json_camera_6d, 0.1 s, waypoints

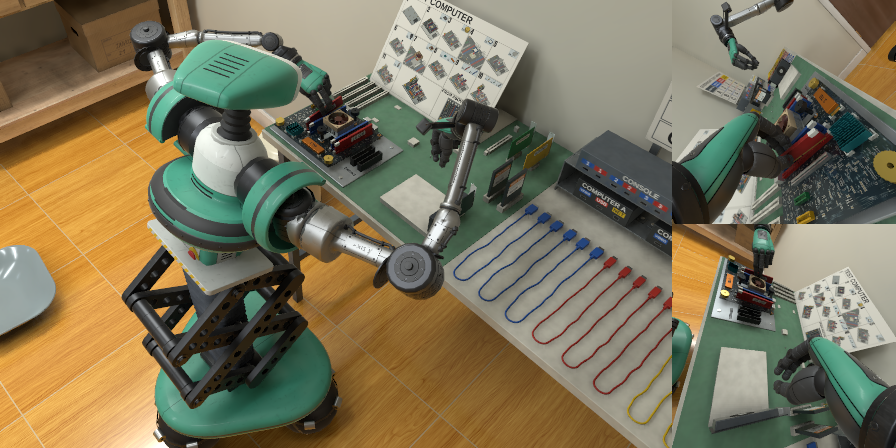R 241 -149 1409, 0 69 72, -19 -71 68, 5, tips 15 37 125, 24 57 126, 6 57 126, -10 40 66, -22 39 59. L -37 -322 1713, 42 60 68, -60 -38 71, 1, tips 15 -40 125, 23 -55 125, 6 -56 125, -10 -42 56, -22 -41 51. Base. Camera 1964, -1 -67 -74
{"right": {"position": [0.241, -0.149, 1.409], "rotation": [-0.982, 0.138, -0.132, -0.191, -0.711, 0.677], "gripper": 0.005, "thumb": [0.015, 0.037, 0.125], "index": [0.024, 0.057, 0.126], "middle": [0.006, 0.057, 0.126], "ring": [-0.010, 0.040, 0.066], "little": [-0.022, 0.039, 0.059]}, "left": {"position": [-0.037, -0.322, 1.713], "rotation": [-0.685, 0.701, -0.199, -0.595, -0.381, 0.708], "gripper": 0.001, "thumb": [0.015, -0.040, 0.125], "index": [0.023, -0.055, 0.125], "middle": [0.006, -0.056, 0.125], "ring": [-0.010, -0.042, 0.056], "little": [-0.022, -0.041, 0.051]}, "base": [0.000, 0.000, 0.000]}

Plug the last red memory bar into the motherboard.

{"right": {"position": [0.241, -0.149, 1.409], "rotation": [-0.982, 0.139, -0.132, -0.191, -0.711, 0.677], "gripper": 0.006, "thumb": [0.015, 0.036, 0.125], "index": [0.024, 0.058, 0.125], "middle": [0.006, 0.057, 0.126], "ring": [-0.010, 0.040, 0.066], "little": [-0.021, 0.039, 0.059]}, "left": {"position": [-0.042, -0.318, 1.713], "rotation": [-0.688, 0.693, -0.214, -0.598, -0.374, 0.709], "gripper": 0.000, "thumb": [0.017, -0.057, 0.117], "index": [0.022, -0.047, 0.122], "middle": [0.005, -0.049, 0.122], "ring": [-0.010, -0.041, 0.057], "little": [-0.021, -0.041, 0.051]}, "base": [0.000, 0.000, 0.000]}
